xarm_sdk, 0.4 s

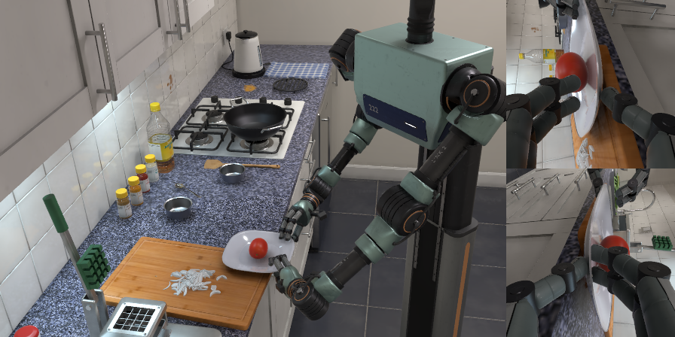R 333 -217 36, 88 43 -22, 23 3 97, 0, tips 0 -9 142, 12 5 146, -12 5 145. L 450 -96 47, -20 -94 -27, 5 26 -96, 19, tips 0 18 146, 12 -17 147, -12 -17 147. Camera 1169 1032 1115, -44 -75 -48, -84 53 -6
right.set_servo_cartesian([333.0, -217.0, 36.2, 102.6, -4.1, 115.3])
right.set_gripper_position(0)
right.move_thumb(0.0, -9.4, 142.1)
right.move_index(11.5, 5.5, 145.8)
right.move_middle(-11.5, 4.7, 145.2)
left.set_servo_cartesian([449.6, -96.3, 46.6, -105.5, -0.3, 168.2])
left.set_gripper_position(127)
left.move_thumb(0.0, 18.5, 145.8)
left.move_index(11.5, -17.4, 146.8)
left.move_middle(-11.5, -17.4, 146.8)

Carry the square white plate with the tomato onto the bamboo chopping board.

right.set_servo_cartesian([333.4, -216.2, 35.7, 102.6, -4.1, 115.5])
right.set_gripper_position(3)
right.move_thumb(0.0, 9.8, 131.9)
right.move_index(11.5, -17.8, 131.5)
right.move_middle(-11.5, -16.3, 132.5)
left.set_servo_cartesian([448.1, -106.5, 40.3, -107.1, -0.3, 167.8])
left.set_gripper_position(61)
left.move_thumb(0.0, 16.5, 145.9)
left.move_index(11.5, -8.9, 146.8)
left.move_middle(-11.5, -8.9, 146.8)
